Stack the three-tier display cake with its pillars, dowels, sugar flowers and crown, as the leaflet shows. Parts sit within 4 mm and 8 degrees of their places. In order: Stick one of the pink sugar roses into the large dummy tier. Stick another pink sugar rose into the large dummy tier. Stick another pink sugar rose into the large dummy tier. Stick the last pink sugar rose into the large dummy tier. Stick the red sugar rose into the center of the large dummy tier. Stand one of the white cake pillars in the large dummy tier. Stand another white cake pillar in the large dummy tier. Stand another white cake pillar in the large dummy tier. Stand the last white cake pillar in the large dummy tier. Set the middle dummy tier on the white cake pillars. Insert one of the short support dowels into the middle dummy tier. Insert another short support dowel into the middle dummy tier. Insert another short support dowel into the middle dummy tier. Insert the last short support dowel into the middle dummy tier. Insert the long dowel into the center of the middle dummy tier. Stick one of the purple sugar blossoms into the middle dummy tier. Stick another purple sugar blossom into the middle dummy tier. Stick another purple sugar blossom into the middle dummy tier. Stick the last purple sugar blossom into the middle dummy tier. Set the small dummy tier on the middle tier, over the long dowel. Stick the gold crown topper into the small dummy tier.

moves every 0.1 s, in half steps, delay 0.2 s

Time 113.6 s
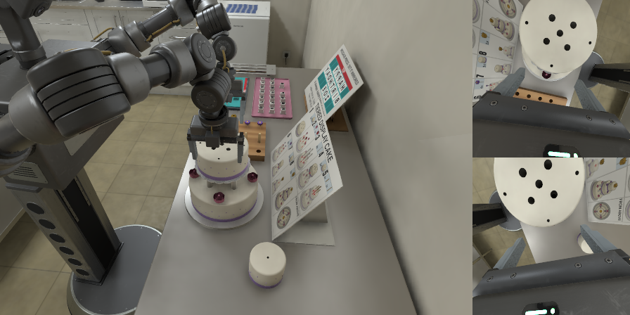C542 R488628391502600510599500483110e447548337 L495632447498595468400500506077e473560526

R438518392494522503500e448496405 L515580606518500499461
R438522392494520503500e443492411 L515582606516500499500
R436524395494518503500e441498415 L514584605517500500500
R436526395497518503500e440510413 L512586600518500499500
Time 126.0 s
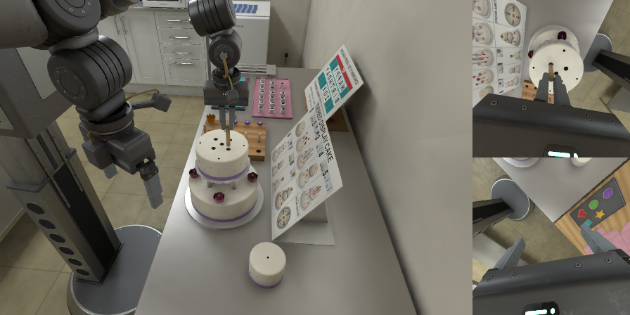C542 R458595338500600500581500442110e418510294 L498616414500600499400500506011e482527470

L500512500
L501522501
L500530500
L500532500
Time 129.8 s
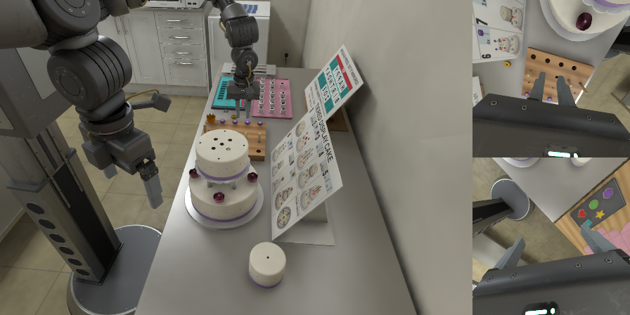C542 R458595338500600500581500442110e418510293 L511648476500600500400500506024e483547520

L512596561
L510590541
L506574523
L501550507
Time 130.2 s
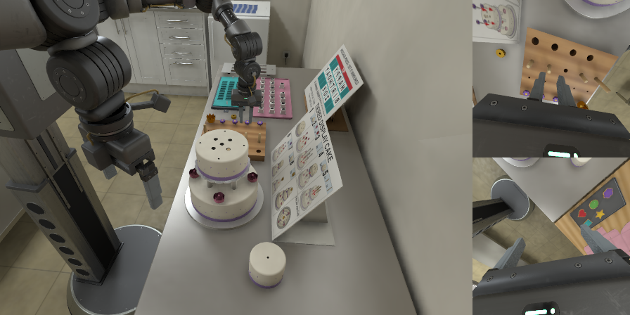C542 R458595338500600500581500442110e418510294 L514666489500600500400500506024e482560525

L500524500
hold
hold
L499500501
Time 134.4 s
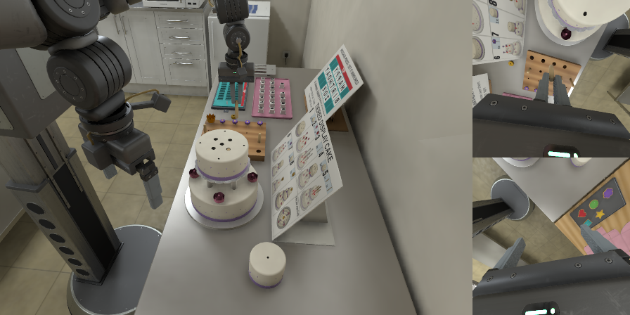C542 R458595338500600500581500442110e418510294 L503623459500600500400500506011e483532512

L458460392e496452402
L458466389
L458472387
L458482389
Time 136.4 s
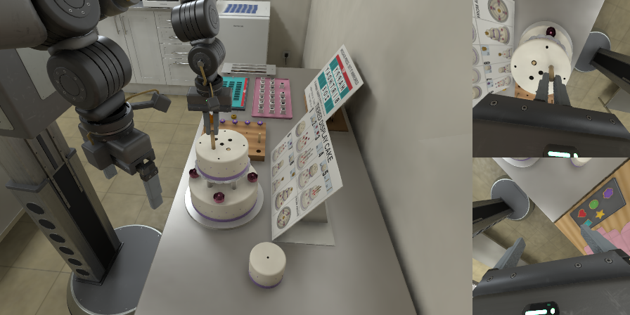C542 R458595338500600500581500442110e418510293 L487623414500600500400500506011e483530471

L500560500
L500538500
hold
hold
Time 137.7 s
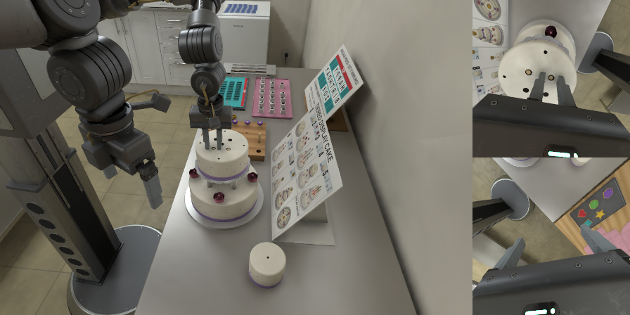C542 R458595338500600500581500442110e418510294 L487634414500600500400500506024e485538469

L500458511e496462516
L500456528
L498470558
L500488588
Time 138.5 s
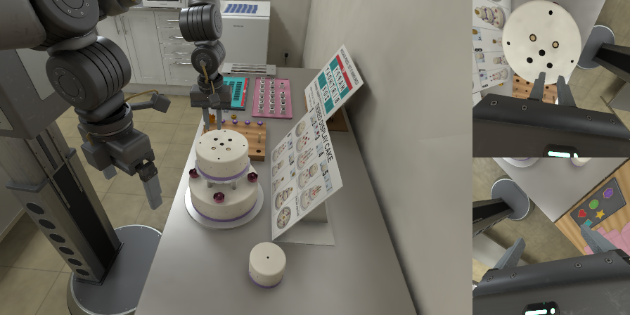C542 R458595338500600500581500442110e418510293 L487629437500600500400500506024e486532490

L498540615e494522605
L499546613e490530603
L499552610
L501558609
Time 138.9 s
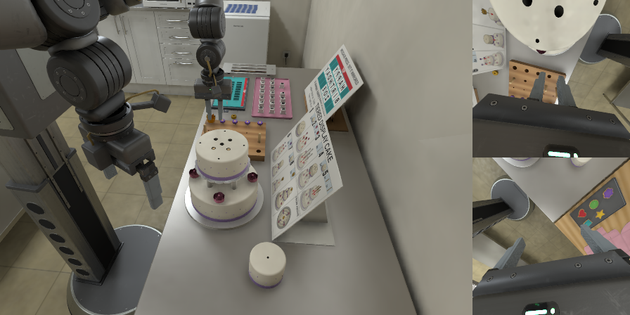C542 R457595338500600500581500442110e418510293 L487635456500600500400500506024e485536509

L501562606
L499568602
L501574595
Re501500501 L500582588e468570576
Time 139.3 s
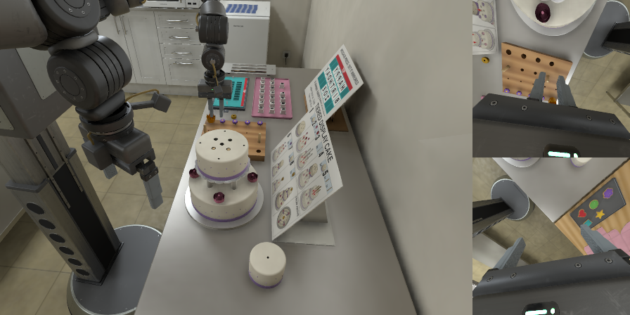C542 R458595338500600500581500442110e418510293 L487647476500600500400500506024e481545527

L500590576
L500598562
L500592542
L500576523
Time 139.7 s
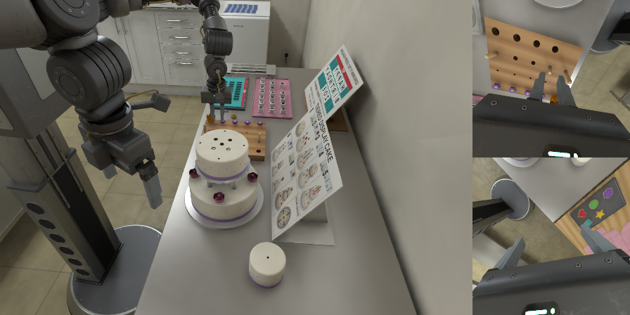C542 R458595338500600500581500442110e418510293 L486663490500600500400500506024e475558538

L500550508
hold
L500506500
hold
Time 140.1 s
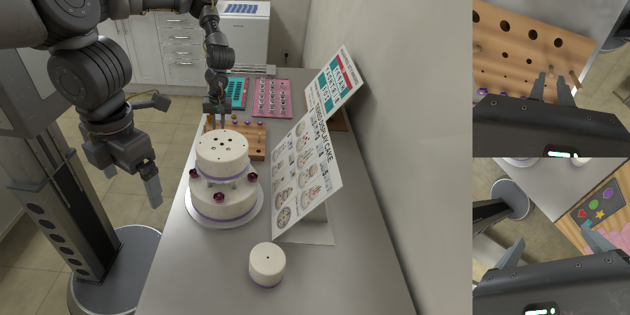C542 R458595338500600500581500442110e418510293 L486674494500600500400500506024e474565539

hold
L500508500
L500518500
L500526500
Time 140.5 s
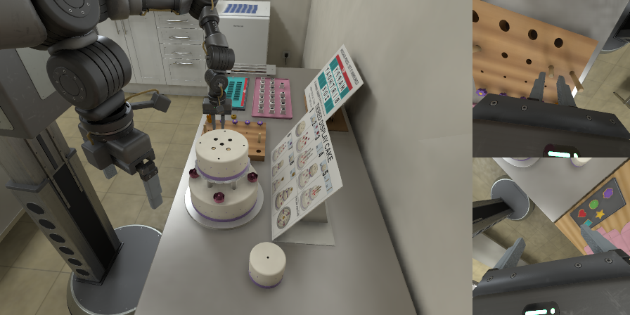C542 R458595338500600500581500442110e418510294 L486675494500600500400500506024e474565539

L500524500
hold
L499506499
hold
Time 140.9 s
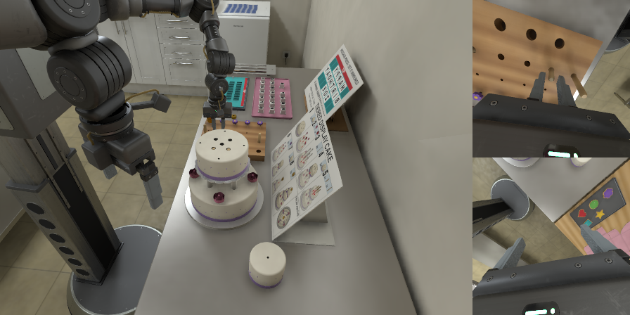C542 R458595338500600500581500442110e418510294 L486679494500600500400500506024e474569538

hold
hold
L500500500500500500497
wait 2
L500498500500500500497
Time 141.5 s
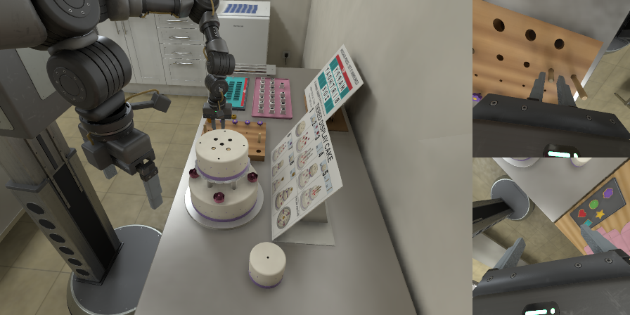C542 R458595338500600500581500442110e418510293 L486679494500600500400500506022e474569538

hold
L500500500500500500497
hold
L499500501500500500497
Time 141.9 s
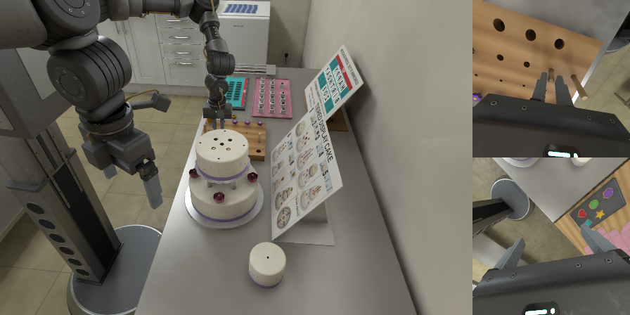C542 R458595338500600500581500442110e418510293 L486679494500600500400500506015e474569538

hold
L500498500500500500497
L500500500
hold
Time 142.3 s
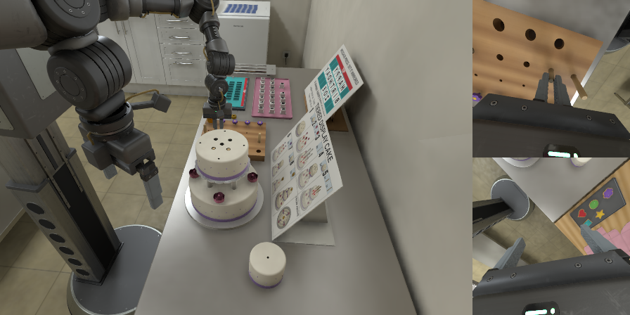C542 R458595338500600500581500442110e418510293 L486679494500600500400500506011e474569538

L500498500
L500480500
L500458500
L500430497
L499410496
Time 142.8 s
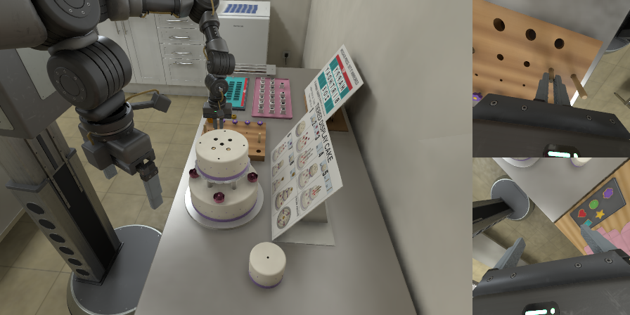C542 R458595338500600500581500442110e418510293 L486677494500600500400500506011e474566539

L503394486
L504386473
L507388456e513430479
L509392443e519426465
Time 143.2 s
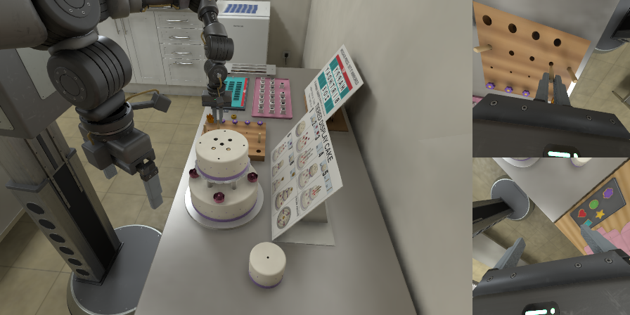C542 R458595338500600500581500442110e418510294 L486660492500600500400500506011e474556541

L512398429e524428448
L513406422e526436435
L515414412e527440422
L516420405
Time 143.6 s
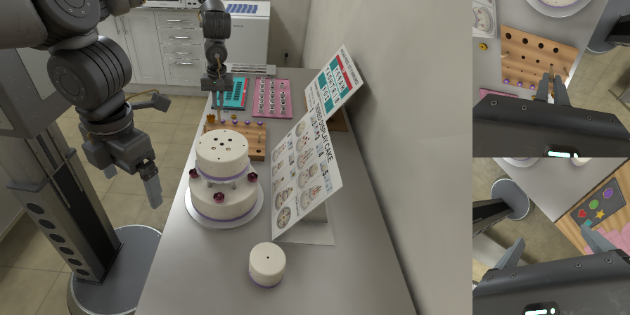C542 R458595338500600500581500442110e418510294 L488640481500600500400500506011e477543533

L516428400
L518434395e516434403
L518440393e512438395
L518446390e508446394
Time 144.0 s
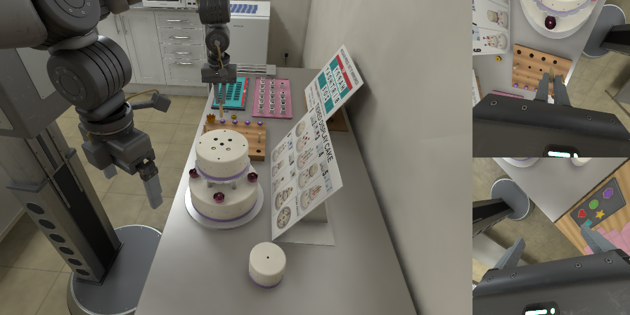C542 R458595338500600500581500442110e418510294 L492626464500600500400500506011e482532517

L519452386e506468393
L520462384e502474391
L519476388
L518488395
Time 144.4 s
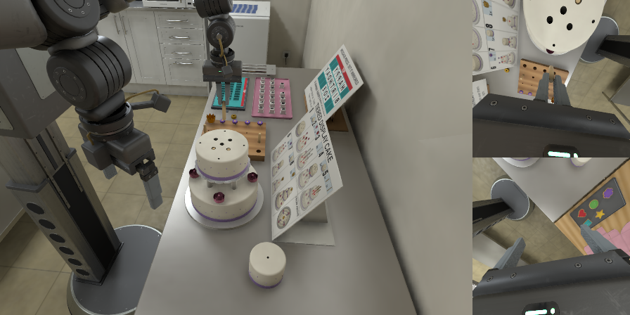C542 R457595338500600500581500442110e418510294 L495616443500600500400500506011e483524496

L513506422
L507520453
L503522480499500499500
hold
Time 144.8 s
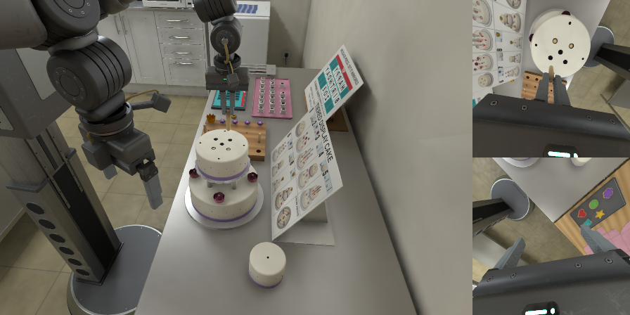C542 R458596338500600500581500442110e418510294 L499614425499600500400499506011e483525481

hold
hold
hold
L500508500
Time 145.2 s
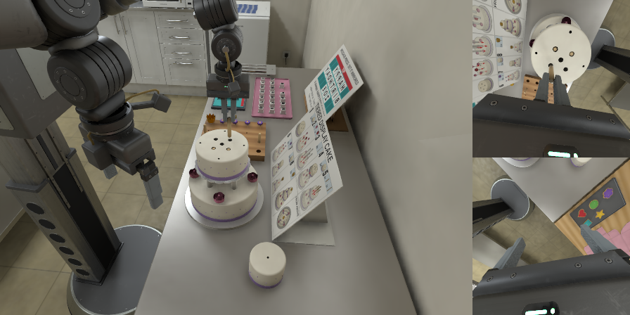C542 R458595338500600500581500442110e418510294 L499617424500600500400500506011e484526480

L503520500
L501528501
L501532501
L500546500
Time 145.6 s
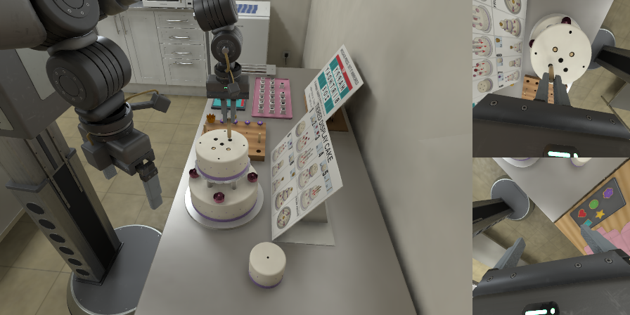C542 R458595338500600500581500442110e418510293 L499619424500600500400500506011e484528480

L500560500
L499568499
L500558500
L500538500
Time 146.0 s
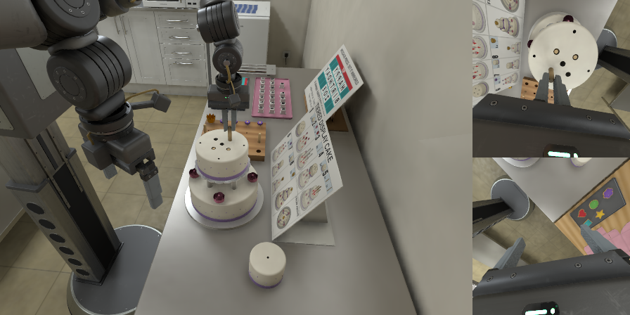C542 R457595338500600500581500442110e418510293 L499628424500600500400500506011e486535479

hold
hold
hold
hold
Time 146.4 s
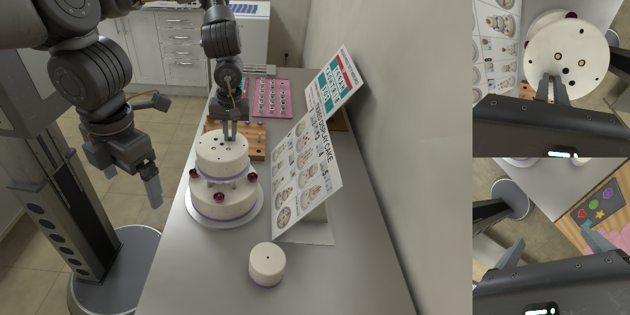C542 R458595338500600500581500442110e418510293 L499634424500600500400500506011e487539478

L500500500500500500513
hold
hold
hold
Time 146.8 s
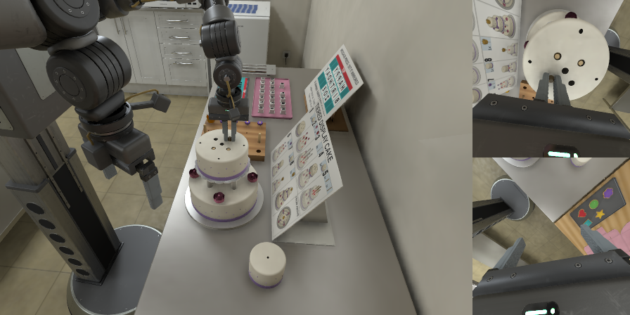C542 R458595338500600500581500442110e418510293 L499634424500600500400500506013e487539478

L499488501
L499468501e496474504
L504456510e494462511
L513458524
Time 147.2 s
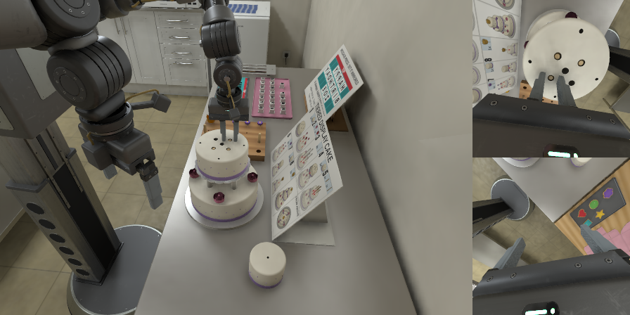C542 R458595338500600500581500442110e418510294 L499633424500600500400500506024e486537478

L522476551
L536500579
L546524598
L550542605
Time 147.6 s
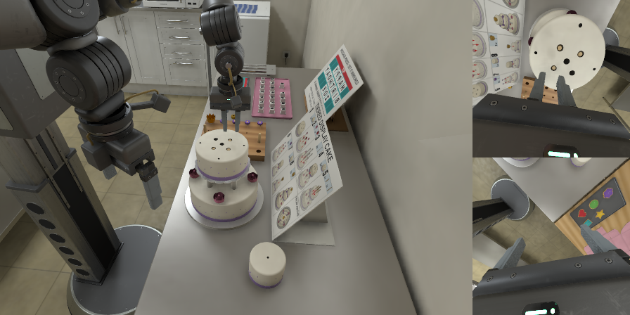C542 R457595338500600500581500442110e418510293 L501627430500600500400500506024e486533486

L549550604e502526574
L548554602e500526568
L546558598
L545562596
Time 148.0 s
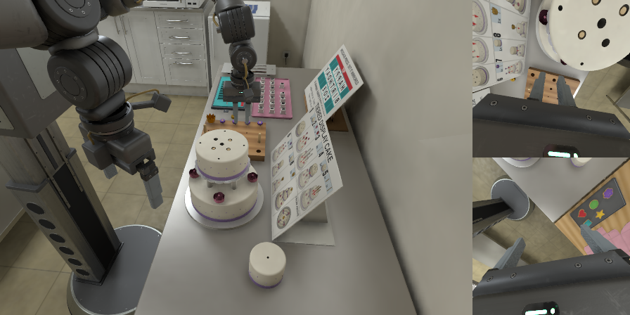C542 R458595338500600500581500442110e418510293 L511634449500600500400500506024e487538500

L543568595
L543570592
L542574591
L539578585e496566535
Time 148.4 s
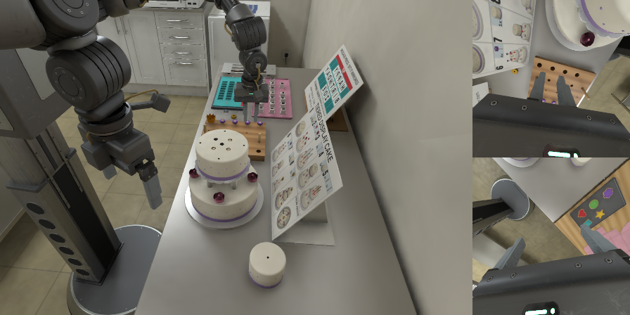C542 R458595338500600500581500442110e418510293 L519646467500600500400500506024e486546510

L536584579
L532590569
L525584554e497576503
L515574533
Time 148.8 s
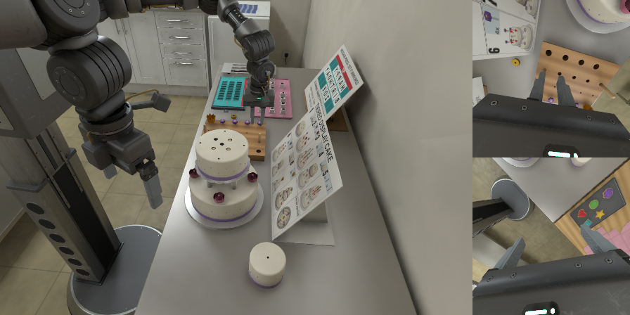C542 R458595338500600500581500442110e418510293 L526661483500600500400500506024e485559514

L507550516
L503524503
hold
hold
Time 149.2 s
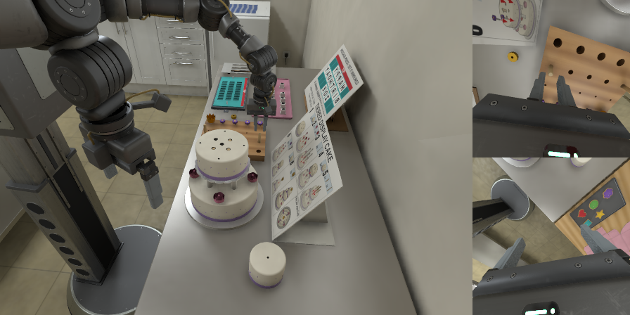C542 R458595338500600500581500442110e418510293 L529674489500600500400500506024e485568513

hold
L500510500
L500520500
L499526499
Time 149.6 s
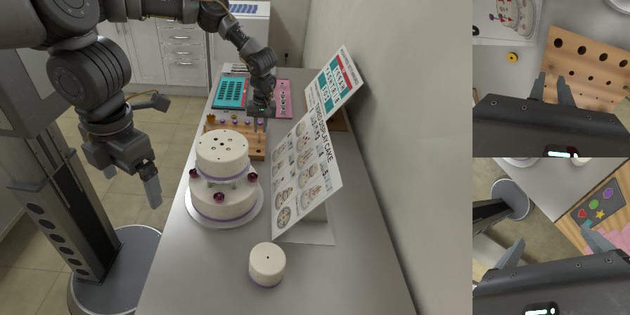C542 R458595338500600500581500442110e418510293 L529674489500600500400500506024e485568513

L499524499
L500516500
hold
hold
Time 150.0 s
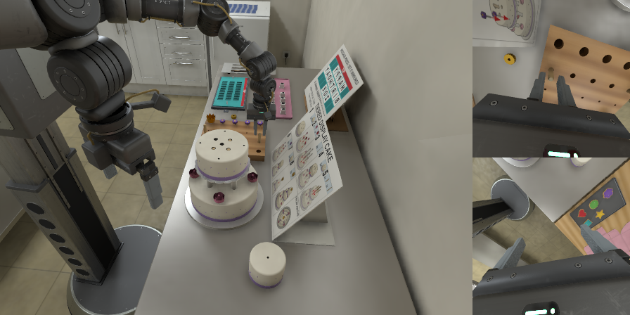C542 R458595338500600500581500442110e418510294 L529679489500600500400500506024e485572512

hold
L497500500500500500497
hold
L500498500
L500498500500500500497
